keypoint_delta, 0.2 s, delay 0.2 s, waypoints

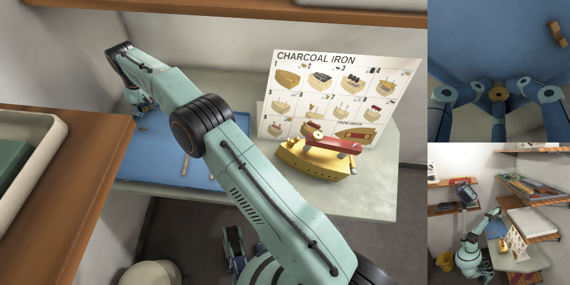R -279 576 506, -10 99 12, -98 -7 -21, 21, tips 0 -19 146, 16 9 146, -16 10 146. Base. Head -7 59. Camera 597, 0 86 52, 100 0 0

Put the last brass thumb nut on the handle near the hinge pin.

R502484498486499497514501503t500506498i493496497m507495496 B500500500
